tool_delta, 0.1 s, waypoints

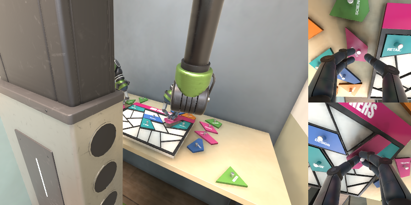R 125 398 747, 5 100 -1, 100 -5 8, 0, tips 0 -7 145, 12 7 146, -12 11 147. L -184 417 934, 0 100 0, 86 0 -52, 21, tips 0 20 145, 12 -18 146, -12 -18 146. Base. Camera 1267, 3 40 92, 100 -8 0

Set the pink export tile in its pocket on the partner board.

R500500504500500500500t500502499i500499499m500498499 L500500500499500501501t500500500i500500500m500501500 B500500500
